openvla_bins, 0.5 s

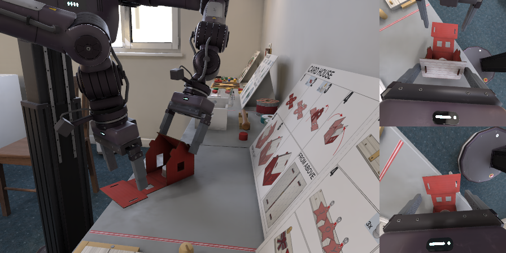R -137 101 581, 13 90 41, -69 -21 69, 110. L -32 39 669, -36 93 -7, -69 -21 69, 110. Base. Camera 310, 1 -96 -29

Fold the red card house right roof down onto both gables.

107 127 106 104 121 152 254 130 131 131 121 126 134 255 128 128 128
